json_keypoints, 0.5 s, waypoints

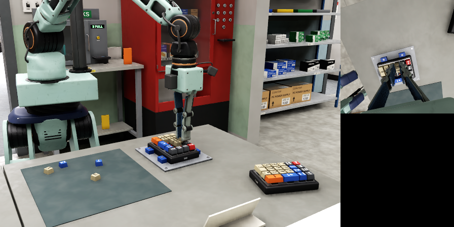R 522 306 63, 0 0 -100, 99 14 0, 15. Camera 1341 -91 385, -88 38 -28, 40 92 0
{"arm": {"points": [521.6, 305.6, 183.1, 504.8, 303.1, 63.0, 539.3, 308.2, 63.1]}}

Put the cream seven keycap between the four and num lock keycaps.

{"arm": {"points": [521.5, 305.8, 179.2, 497.3, 302.2, 59.1, 546.6, 309.5, 59.3]}}
